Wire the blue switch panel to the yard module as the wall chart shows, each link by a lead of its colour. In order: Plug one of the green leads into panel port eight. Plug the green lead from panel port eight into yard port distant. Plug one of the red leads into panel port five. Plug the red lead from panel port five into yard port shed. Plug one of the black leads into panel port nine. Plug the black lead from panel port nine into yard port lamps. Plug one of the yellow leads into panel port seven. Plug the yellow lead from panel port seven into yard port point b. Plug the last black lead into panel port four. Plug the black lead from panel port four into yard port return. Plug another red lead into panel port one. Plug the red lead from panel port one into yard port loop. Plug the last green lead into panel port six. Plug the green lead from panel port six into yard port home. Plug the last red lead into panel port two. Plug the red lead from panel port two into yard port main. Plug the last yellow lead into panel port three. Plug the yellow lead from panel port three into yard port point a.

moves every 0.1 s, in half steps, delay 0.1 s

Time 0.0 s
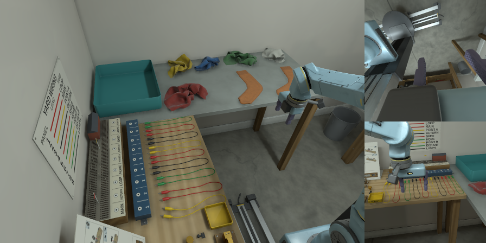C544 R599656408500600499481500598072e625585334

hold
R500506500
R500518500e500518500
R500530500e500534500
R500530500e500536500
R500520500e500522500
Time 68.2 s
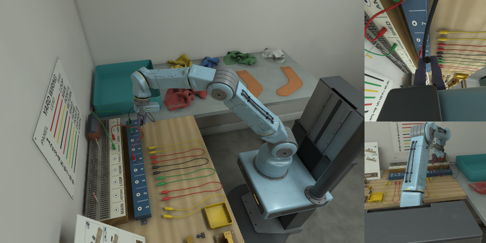C544 R449677429487596474586524545010e531620418

R430486518524422525500
R429494521521424528500
R430496518518428536500
R437496515516434543500
R442502516517442549500
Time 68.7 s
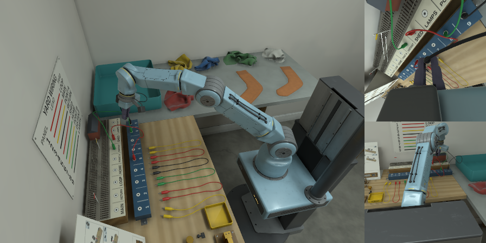C544 R430674434474595483528525593010e523631426

R448512515519450550500
R453522511524458551500
R462548506523470545500
R470572505522478536500e507494512
R481570501512488521500e497506510
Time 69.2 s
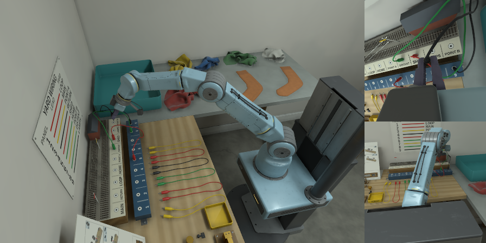C544 R418681437442580484481506598010e526629431

R493552498
R500526500
hold
hold
hold
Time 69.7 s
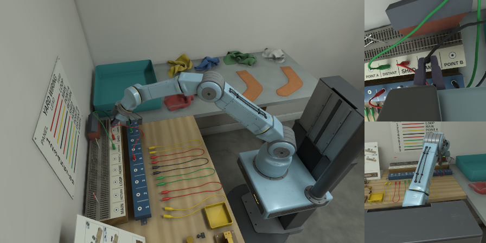C544 R416690437438577485477501597010e525630432

hold
R501504497501500502500
R501508497
R500510500
R500510500
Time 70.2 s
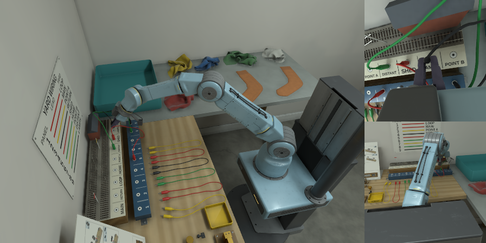C544 R416692437437576485477500597010e525630432

R500510500
R500510500502500499500
R500512500
R500512500
R500510500
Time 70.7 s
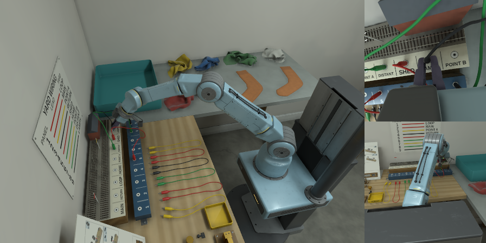C544 R416694437437577486477500597010e525631432

R500514500
R500518500
R500522500
R500528500
R498532501
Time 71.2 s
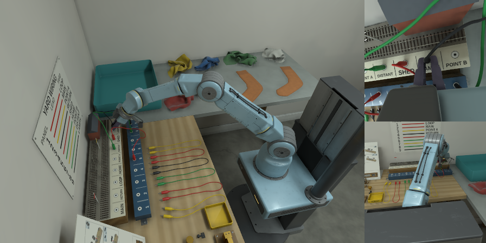C544 R416694437436575486477499597010e525631433

R498536501
R498504501499500498500
R498504501499500496500
hold
hold
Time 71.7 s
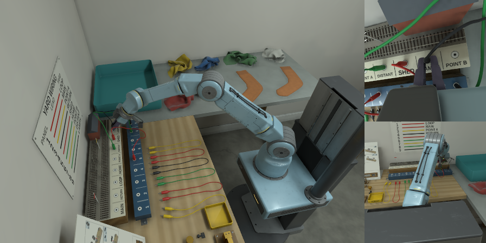C544 R416694437436575485477500597010e525631433

hold
hold
R500504500501500497500
R500506500
R500508500499500498500
hold
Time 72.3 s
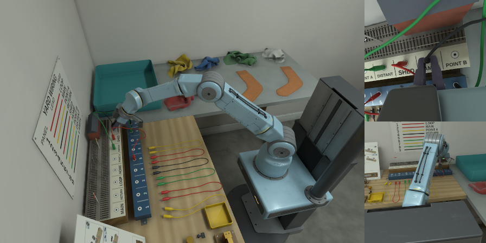C544 R416694437436576486478500597010e525631432

hold
R500510500
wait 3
R502508499
R501508497
R497508497
R498508501
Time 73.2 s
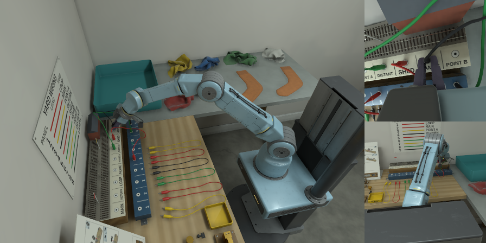C544 R416695437437576486478500597010e525631432

hold
R498510501
R498510501
hold
R500508500
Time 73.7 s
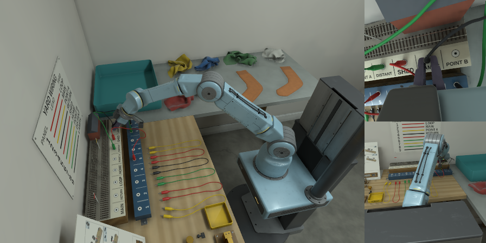C544 R416695437437576486478500597010e525631433

R500510500
R500514500499500498500
R500516500
R500518500
R500518500
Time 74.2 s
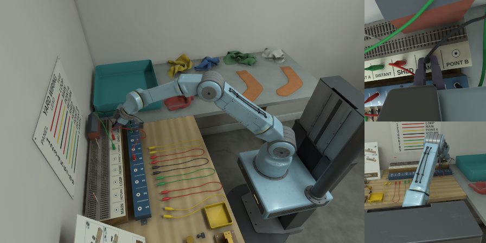C544 R416696437436576486478500597010e525631433

R500520500
R500524500
R500524500499502498500
R500526500
R500528500501500497500
R498528501
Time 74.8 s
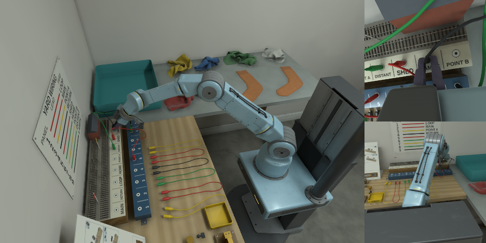C544 R416696437435575486478499598010e525631433

R498528501499500496500
R498502501500500500500
hold
hold
hold
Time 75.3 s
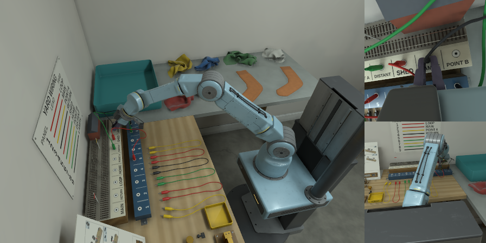C544 R416696437435575486478498597010e525630433

hold
R498504501
R498506501
R498508501
R498510501
R498514501
R498516501
R498518501
R498522501
R498524501
R498526501
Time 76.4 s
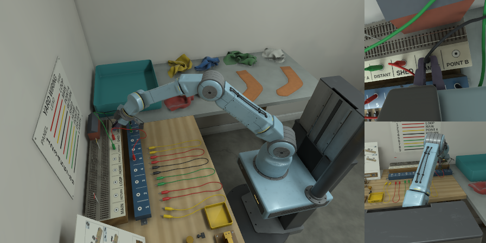C544 R416696437434574487478498597010e525630433

R498530501
R498532501
R498534501
R498538501
R498540501
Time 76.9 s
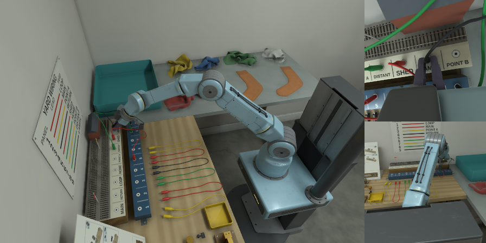C544 R416696437433573487478498597010e525630434

R496504501499500498500
R498504501500500496500
hold
hold
hold
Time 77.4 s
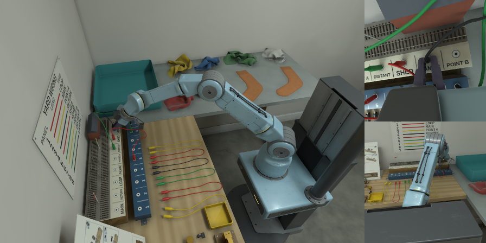C544 R416696437434574487478498597010e525630433

hold
hold
R498504501499500498510
R498504501499500496507
hold
hold
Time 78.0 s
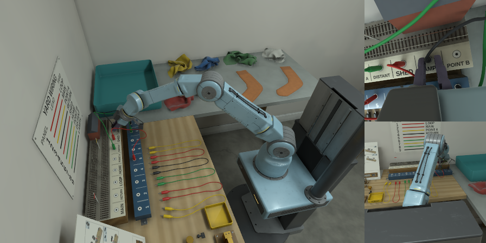C544 R416697437435575486478499597018e525631433

R500500500499500498500
R500500500497500493500
R500500500497500493500
hold
R501500502
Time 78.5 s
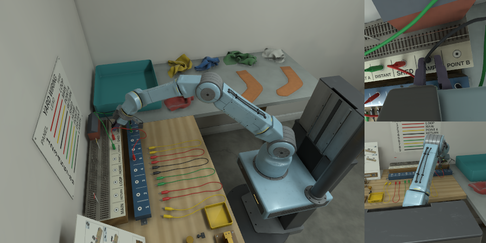C544 R416697437438577485478501597018e524632433

hold
R500500500500498500483
hold
hold
hold
